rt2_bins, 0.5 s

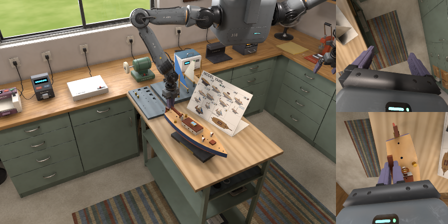R 110 -432 221, 0 0 -100, -38 92 -1, 12. L 266 427 459, -34 5 -94, 21 98 -3, 94. Base. Camera 1478 -717 1237, -78 15 -61, 19 98 0

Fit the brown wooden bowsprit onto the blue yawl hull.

0 206 182 138 129 129 136 255 128 128 128 128 128 128 0 128 128 128
